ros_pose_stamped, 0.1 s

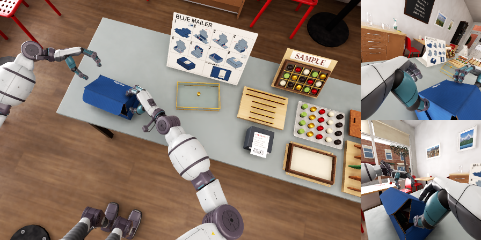R 697 -5 924, -1 74 -67, 82 39 42, 53, tips 21 22 153, 30 94 154, 6 96 155. L 791 235 948, -25 -70 -67, -92 39 -7, 70, tips 21 -13 153, 30 -103 155, 6 -103 154. Base. Camera 375 -328 1936, 29 6 -96, 29 -96 2
right_pose: {position: {x: 0.6965, y: -0.0051, z: 0.9236}, orientation: {x: -0.424, y: -0.810, z: -0.357, w: 0.191}}
right_gripper: {position: 0.0529}
right_thumb: {thumb_x: 0.0214, thumb_y: 0.0218, thumb_z: 0.1532}
right_index: {index_x: 0.0299, index_y: 0.0940, index_z: 0.1544}
right_middle: {middle_x: 0.0059, middle_y: 0.0963, middle_z: 0.1547}
left_pose: {position: {x: 0.7906, y: 0.2348, z: 0.9478}, orientation: {x: 0.491, y: -0.769, z: 0.252, w: 0.321}}
left_gripper: {position: 0.0697}
left_thumb: {thumb_x: 0.0212, thumb_y: -0.0127, thumb_z: 0.1532}
left_index: {index_x: 0.0299, index_y: -0.1027, index_z: 0.1546}
left_middle: {middle_x: 0.0056, middle_y: -0.1030, middle_z: 0.1541}
base: {forward: 0.0000, left: 0.0000, turn_left: 0.000}

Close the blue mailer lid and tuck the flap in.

right_pose: {position: {x: 0.6967, y: -0.0051, z: 0.9230}, orientation: {x: -0.424, y: -0.810, z: -0.356, w: 0.192}}
right_gripper: {position: 0.0518}
right_thumb: {thumb_x: 0.0216, thumb_y: 0.0213, thumb_z: 0.1532}
right_index: {index_x: 0.0299, index_y: 0.0937, index_z: 0.1546}
right_middle: {middle_x: 0.0058, middle_y: 0.0932, middle_z: 0.1542}
left_pose: {position: {x: 0.8051, y: 0.2180, z: 0.9486}, orientation: {x: 0.533, y: -0.733, z: 0.212, w: 0.366}}
left_gripper: {position: 0.0695}
left_thumb: {thumb_x: 0.0212, thumb_y: -0.0123, thumb_z: 0.1532}
left_index: {index_x: 0.0298, index_y: -0.1032, index_z: 0.1540}
left_middle: {middle_x: 0.0053, middle_y: -0.1029, middle_z: 0.1541}
base: {forward: 0.0000, left: 0.0001, turn_left: 0.000}
